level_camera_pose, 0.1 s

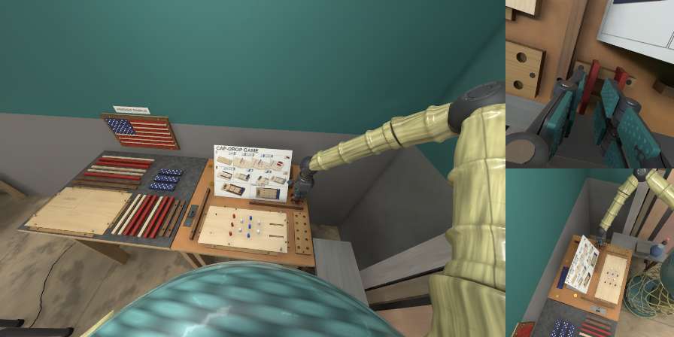R 250 765 534, -1 100 0, 10 0 99, 22. Base. Camera 1684, 0 72 69, 100 0 0
R563691383499600500510500599022 B500500500

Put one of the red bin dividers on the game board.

R563693383
